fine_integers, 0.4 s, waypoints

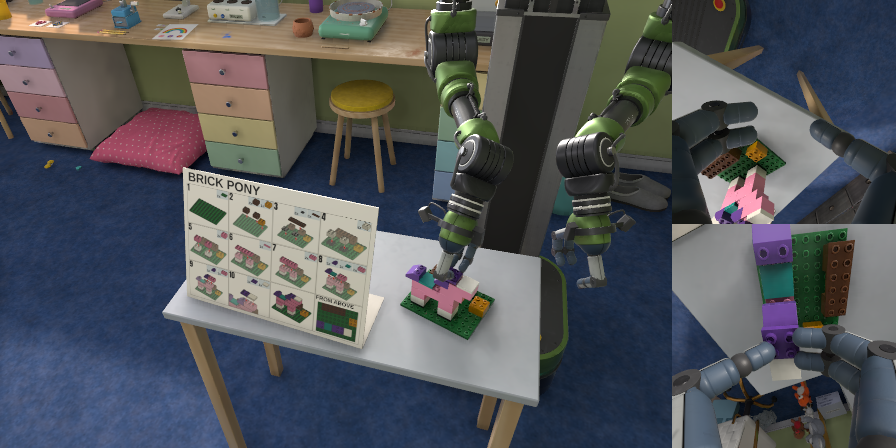R 529 -120 127, 0 1 -100, -94 35 1, 14, tips 0 -16 130, 12 15 130, -12 16 130. L 478 99 129, 0 0 -100, 91 42 0, 43, tips 0 30 130, 12 -29 131, -12 -30 130. Base. Camera 1244 -96 848, -72 -26 -65, -30 95 -5
52897,-12016,12701,-17932,25789,121,1449,0,-1609,12963,1152,1547,12999,-1151,1554,13042,47825,9873,12877,-16942,-26446,22,4299,0,3046,12970,1151,-2943,13065,-1151,-2982,13030,0,0,0

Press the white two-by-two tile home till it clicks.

52909,-11944,12033,-17939,25805,137,0,0,-955,12658,1152,1019,12746,-1151,1080,12791,47844,9866,12870,-16942,-26443,13,4314,0,3052,12962,1152,-2974,13030,-1151,-2993,13020,5,-4,-2
